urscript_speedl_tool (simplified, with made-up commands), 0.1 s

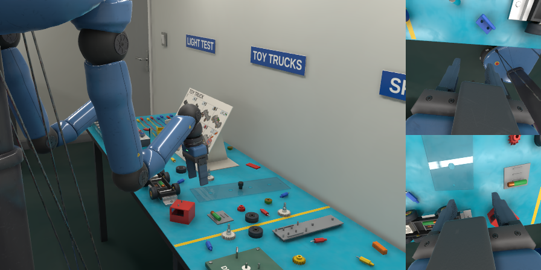R -10 575 1295, 13 99 -1, 48 -7 -88, 73. L -356 577 1553, 0 100 0, 33 0 -95, 52. Base. Camera 668, 0 31 95, 100 -1 0

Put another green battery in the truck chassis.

right: speedl(in_tool([0.009, 0.208, 0.065, 0.09, -0.20, 0.04]), a=5)
right: rq_move(58)
left: speedl(in_tool([0.000, 0.000, 0.000, 0.00, 0.00, 0.00]), a=5)
left: rq_move(113)
set_base([0.000, 0.000, 0.00])
